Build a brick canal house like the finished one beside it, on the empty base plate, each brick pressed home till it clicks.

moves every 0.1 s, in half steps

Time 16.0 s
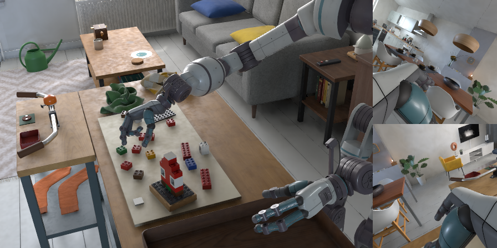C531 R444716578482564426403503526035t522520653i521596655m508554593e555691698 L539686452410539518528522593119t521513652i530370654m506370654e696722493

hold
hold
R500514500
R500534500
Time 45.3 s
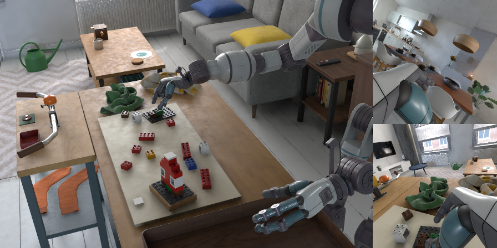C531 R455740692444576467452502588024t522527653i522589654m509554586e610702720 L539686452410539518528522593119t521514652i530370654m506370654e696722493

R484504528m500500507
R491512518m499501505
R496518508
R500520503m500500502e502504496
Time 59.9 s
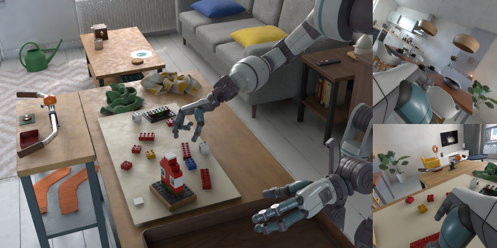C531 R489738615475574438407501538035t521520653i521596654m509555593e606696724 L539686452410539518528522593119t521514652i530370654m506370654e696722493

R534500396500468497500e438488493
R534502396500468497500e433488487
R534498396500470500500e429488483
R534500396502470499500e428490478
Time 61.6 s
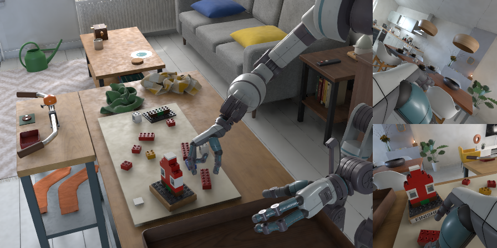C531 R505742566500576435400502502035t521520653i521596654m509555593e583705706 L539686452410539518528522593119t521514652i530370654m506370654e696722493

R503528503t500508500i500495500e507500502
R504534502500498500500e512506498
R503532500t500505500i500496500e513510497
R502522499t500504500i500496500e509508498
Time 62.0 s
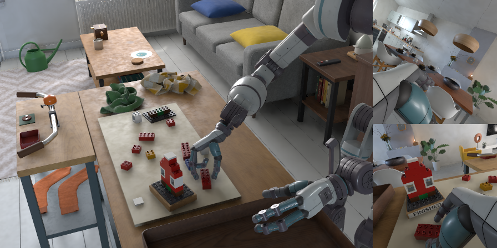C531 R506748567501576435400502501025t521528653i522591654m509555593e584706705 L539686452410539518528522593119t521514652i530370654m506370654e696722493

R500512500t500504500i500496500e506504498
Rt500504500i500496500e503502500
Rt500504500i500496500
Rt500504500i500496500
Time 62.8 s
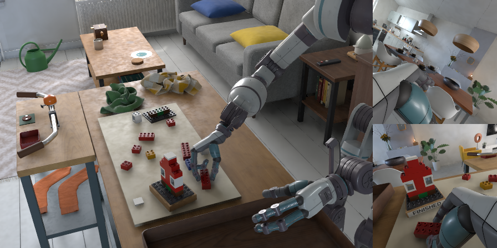C531 R506749567501576435400502501015t521534653i523584655m509555593e585706705 L539686452410539518528522593119t521514652i530370654m506370654e696722493

Rt501508498i501492498m500499496
Rt501512497i502489497
Rm500500496
Rm500500496
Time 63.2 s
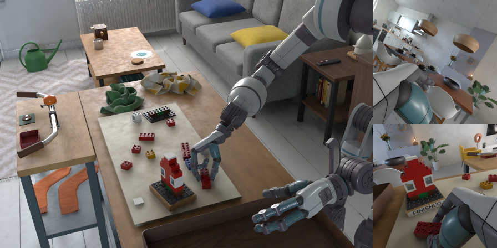C531 R506749567501576435400502501012t521536653i523583654m509554589e585706705 L539686452410539518528522593119t521514652i530370654m506370654e696722493

Rm500500496
Rm500500496
R500492500m500500496
R498478501
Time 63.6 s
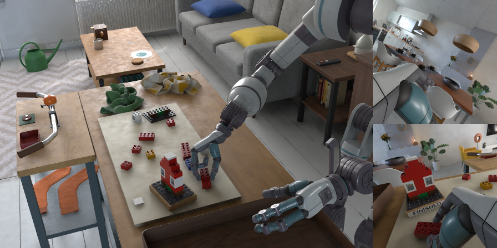C531 R506748567501576435400502502012t521536653i523583654m509554583e585706705 L539686452410539518528522593119t521514652i530370654m506370654e696722493

R494462512m500500496
R489452527e481462534
R479456553500506500500e491454546
R470470578500514500500m500501498e513460551
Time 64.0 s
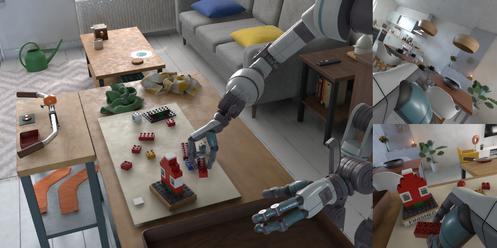C531 R503739574499576435400502504012t521536653i523583654m509554580e582700711 L539686452410539518528522593119t521514652i530370654m506370654e696722493

R467488596500522500500e539476548
R464496601500528500500e551490538
R461496601500530500500e557498529
R460498600500532500500e556502522
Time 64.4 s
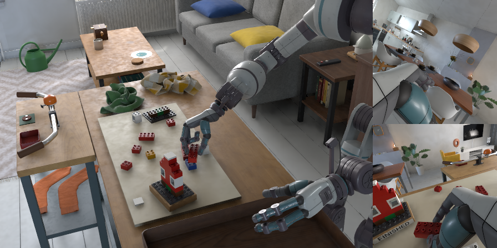C531 R495738595487575436403503522013t521536653i523583654m509555579e591696719 L539686452410539518528522593119t521514652i530370654m506370654e696722493

R462500600501532502500e557506516
R462502600501532502500e553508511
R462500600501532502500e550510508
R461498598500532500500e545512502
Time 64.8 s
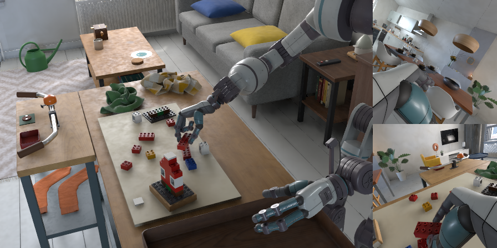C531 R487738615474575440410502543013t521536653i523583654m509555579e602697723 L539686452410539518528522593119t521514652i530370654m506370654e696722493

R461500598500532500500e543514499
R460498600501532502500e536514497
R461502601503534500500e529516492
R461498598500534500500e524514491
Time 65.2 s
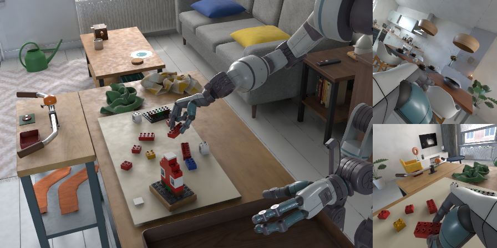C531 R479738635461576447421503561013t521536653i523583654m509555579e609699723 L539686452410539518528522593119t521514652i530370654m506370654e696722493

R460498597500532500500e520514489
R461502598501532502500e514514489
R460500597501532502500e510516487
R460500597502532499500e503516485
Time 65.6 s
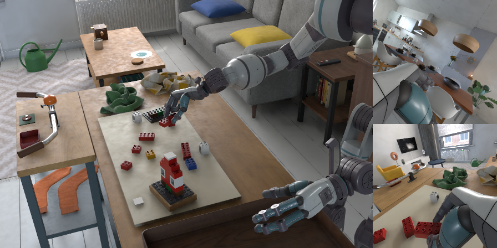C531 R472738653452575455434503575013t521536653i523583654m509555579e612701721 L539686452410539518528522593119t521514652i530370654m506370654e696722493

R460498597502532499500e497516484
R460498597501532502500e493516482
R460500594501528502500e491510489
R462498587501520502500e487500497
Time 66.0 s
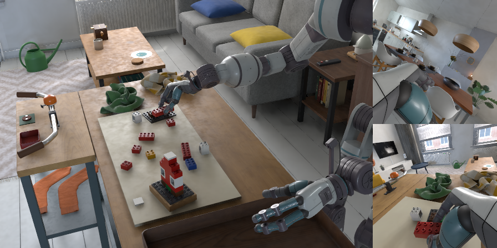C531 R463737675443575467452503588013t521536653i523583654m509555579e612703719 L539686452410539518528522593119t521514652i530370654m506370654e696722493

R468502578502512499500e489492506
R474508567e493488511
R481510549e496490508
R489516527501502502500e500498503
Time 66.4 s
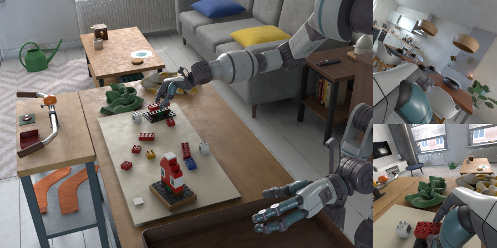C531 R458739688443576469455503589013t521536653i523583654m509555579e610701721 L539686452410539518528522593119t521514652i530370654m506370654e696722493

R496516511
hold
hold
Rt502510498m500501500
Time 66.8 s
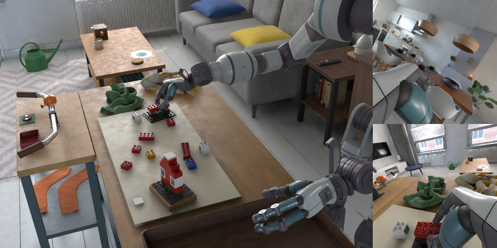C531 R458740688442576470456502590013t521536653i523583654m509555579e610701720 L539686452410539518528522593119t521514652i530370654m506370654e696722493

hold
hold
R499502498
R499504498
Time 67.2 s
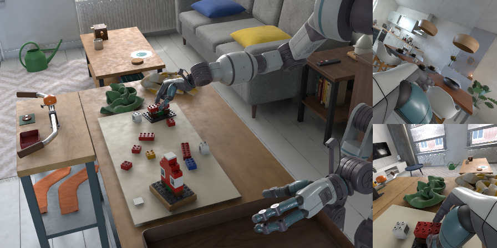C531 R458741688442576470456502590013t522536653i523583654m509556579e610701720 L539686452410539518528522593119t521514652i530370654m506370654e696722493

R499506498
R500506500
R500506500
R500506500
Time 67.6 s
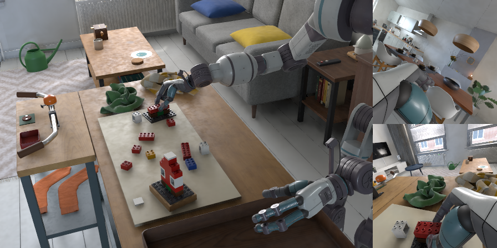C531 R458742688442576470456502590013t522536653i523583654m509556579e610702720 L539686452410539518528522593119t521514652i530370654m506370654e696722493

R500508500
R500510500
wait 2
Rt500505499i500495499
R500506500t499500500i499500500
R500504500t500499500i500501500
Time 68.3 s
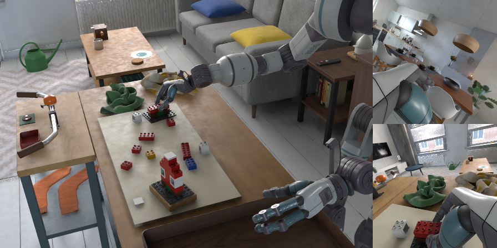C531 R458742688442575470456502590014t523535653i523583654m509556579e610702719 L539686452410539518528522593119t521514652i530370654m506370654e696722493

R500500500
R499486498t500499500i500501500
R498470501t500499500i500501500e494486512
R495460507t500495500i499504500e493480516
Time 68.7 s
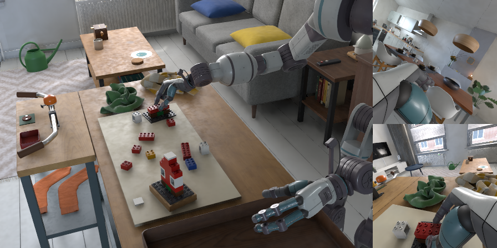C531 R457740688442576470456502590017t523533653i523585654m509556579e610701720 L539686452410539518528522593119t521514652i530370654m506370654e696722493

R491464518i500504500m500500501e490480516
R487478528500502500500t499495500i499503500m500499506e493484513
R483494537t499497500m500500507
R483504529m500500507
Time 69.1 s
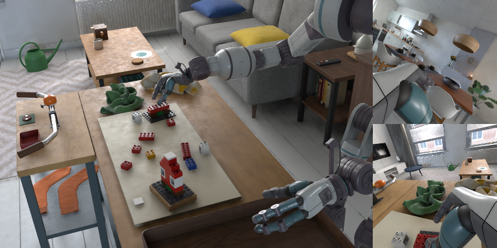C531 R455735693442576470457502590023t522528653i522588654m509555584e608698723 L539686452410539518528522593119t521514652i530370654m506370654e696722493

R488512517500502500500i500501500m500500507
R498520507m500498505
R501520502m500499505
R504524502
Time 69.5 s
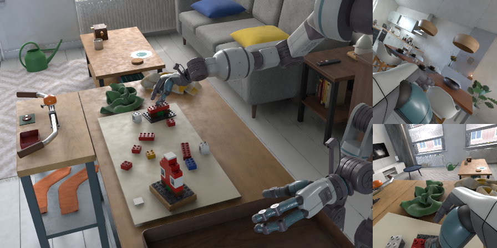C531 R454738696441575471457502590024t523528653i522589654m509554591e608699722 L539686452410539518528522593119t521514652i530370654m506370654e696722493

R505532503
R507540505t497498500e512508496
R507546505t493498500
R505550506t489497500
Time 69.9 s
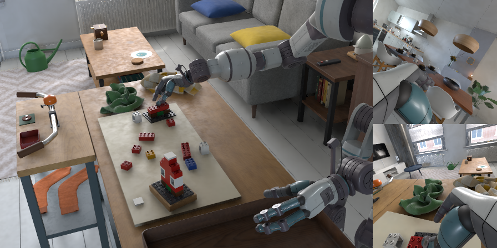C531 R456740696441575469457503590023t532528653i522589654m509554592e610699722 L540686452410539518528522593119t521514652i530370654m506370654e696722493

R505554506
R505556506t485496501
R506560508t479497501
R502556509t475496502
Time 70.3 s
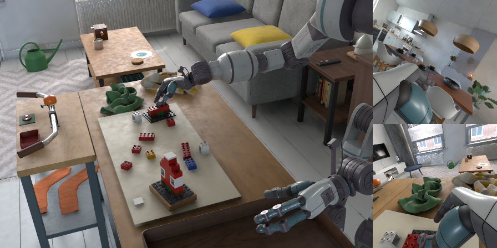C531 R457743697440573468457504590024t542528652i522589654m509554592e612701721 L540686452410539518528522593119t521514652i530370654m506370654e696722494

R496548508t471496502
R486526501t466497501e483498498
R476504489t463498500e466494499
R468484482t461499498e459492500
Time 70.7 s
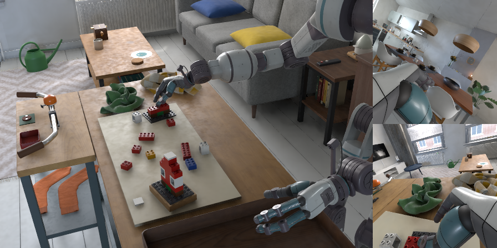C531 R455741697440573467457505590026t534525654i522589654m509554592e610700722 L540686452410539518528522593119t521514652i530370654m506370654e696722493

R469474481t467500497e460492499
R476474483t471500495e466490499
R483476488t480500496
R492484493t489500497
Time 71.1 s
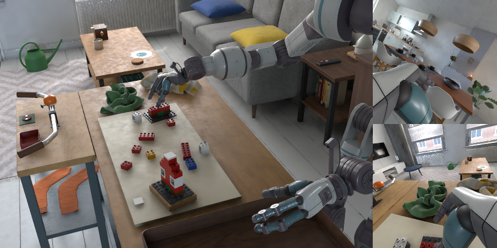C531 R451736694441575470458504590025t503527651i522589654m509554592e604698722 L539686452410539518528522593119t521514652i530370654m506370654e696722493

Rt503500501
Rt516500503
Rt520501503
Rt518500502
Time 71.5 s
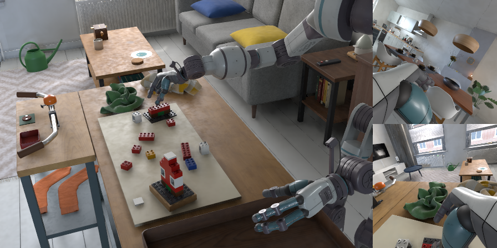C531 R450734694441575471458502591025t511526652i522589654m509554592e603698722 L539686452410539518528522593119t521514652i530370654m506370654e696722493

R497498497500498500500t510496501i499504500
R492492493500496500500t505493501i499507500
R488490492500490500500
R488492492500480500500
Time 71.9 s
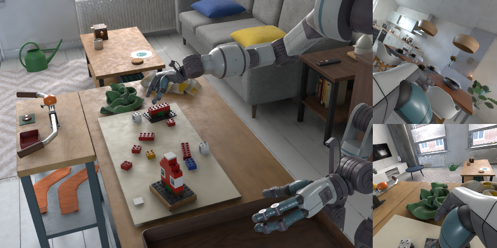C531 R449733693442575469455502589033t521521653i521595654m509554592e602696723 L539686452410539518528522593119t521514652i530370654m506370654e696722493

R488498494500472500500
R485498494500464500500e490442544
R484498493500460500500e482426551
R484500493500458500500e473416550
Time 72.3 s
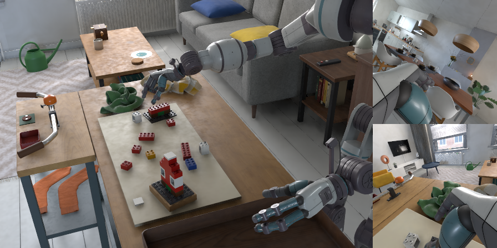C531 R446733691451576457436502576035t521520653i521596654m509554592e600686731 L539686452410539518528522593119t521514652i530370654m506370654e696722493

R481498492498458501500e465408546
R481500492497458500500e454394545
R484502493499460498500e440378541
R485500491500462500500e430380528
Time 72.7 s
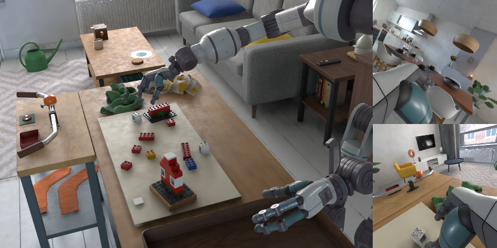C531 R444733688465576445417502555035t521520653i521596654m509554592e591666740 L539687452410539518528522593119t521514652i530370654m506370654e696722493

R484498490500464500500e432392514
R488502494500472500500e440408505
R489498496500478500500e450428499
R493502498500482500500e459454494
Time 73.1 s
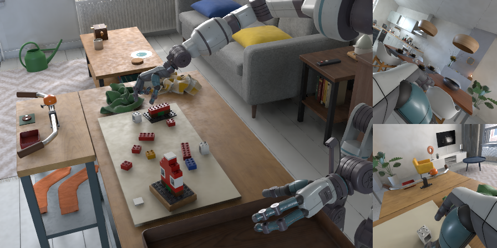C531 R442733687477576439407502537035t521520653i521596654m509554592e579647742 L539686452410539518528522593119t521514652i530370654m506370654e696722493

R490500498500484500500
R491502495500482500500e496536488
R491504495499476498500e503568482
R488502492499472498500
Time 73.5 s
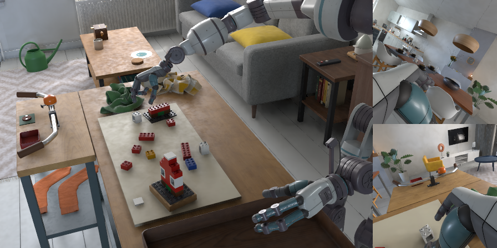C531 R440733686486576436403502524035t521520653i521596654m509554592e577651739 L539686452410539518528522593119t521514652i530370654m506370654e696721493

R487504490500470500500
R484502487500466500500
R484502487500462500500
R484502487500462500500
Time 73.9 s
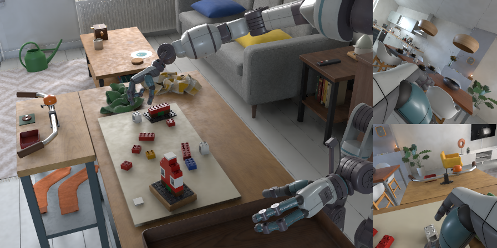C531 R437733683501576435400502501035t521520653i521596654m509554592e572664732 L539686452410539518528522593119t521514652i530370654m506370654e696722493

R483504485500462500500
R484504487500464500500
R486504489500468500500
R487504490500470500500
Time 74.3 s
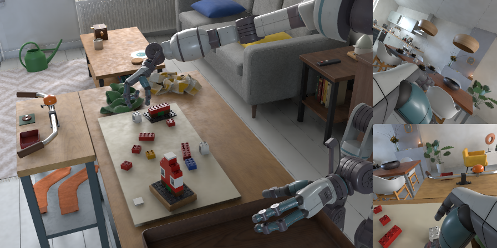C531 R435734681517575437403502476035t521520653i521596654m509554592e560669721 L539686452410539518528522593119t521514652i530370654m506370654e696722493

R487504490500472500500
R488504489500474500500
R490504490502476499500
R490506490502478499500
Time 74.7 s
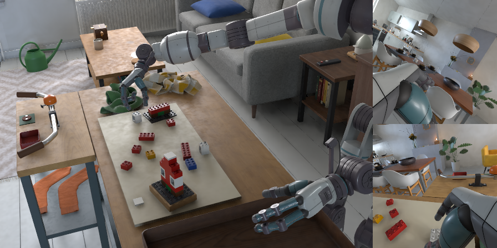C531 R433735679528575441409502458035t521520653i521596654m509554592e548670710 L539686452410539518528522593119t521514652i530370654m506370654e696722493

R490510490502484499500
R494518489500490500500
R497514493
hold
